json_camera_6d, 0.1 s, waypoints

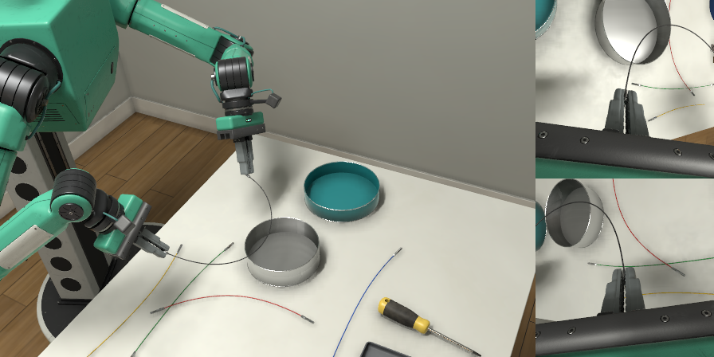R -209 138 1120, 61 52 60, -38 85 -36, 4. L -47 -22 1284, 13 98 14, -62 19 -76, 4. Camera 1706, -9 -77 -64
{"right": {"position": [-0.209, 0.138, 1.120], "rotation": [0.697, 0.012, -0.717, -0.382, 0.852, -0.358], "gripper": 0.004}, "left": {"position": [-0.047, -0.022, 1.284], "rotation": [0.773, -0.008, -0.634, -0.621, 0.191, -0.760], "gripper": 0.004}}

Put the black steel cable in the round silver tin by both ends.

{"right": {"position": [-0.203, 0.131, 1.122], "rotation": [0.615, 0.106, -0.781, -0.487, 0.831, -0.271], "gripper": 0.000}, "left": {"position": [-0.055, -0.014, 1.272], "rotation": [0.840, -0.073, -0.537, -0.515, 0.199, -0.834], "gripper": 0.000}}
